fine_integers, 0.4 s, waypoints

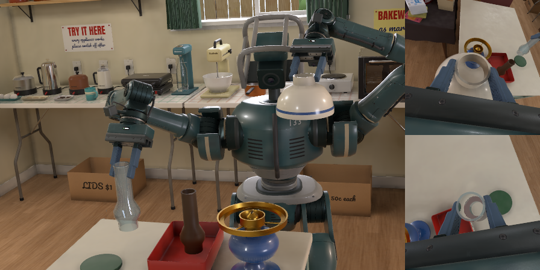R 561 -368 264, 55 -16 -82, -26 -96 1, 39. L 341 87 439, 77 -27 -58, -33 -94 0, 57. Base. Camera 1825 34 725, -95 -15 -28, -13 99 -8
56130,-36824,26413,28920,-3834,9026,3885,34089,8677,43884,26220,-4440,13584,5670,0,0,0

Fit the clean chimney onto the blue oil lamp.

57540,-22018,30932,29889,195,9431,3104,34073,8688,43944,26203,-4440,13601,4687,-20,7,-1
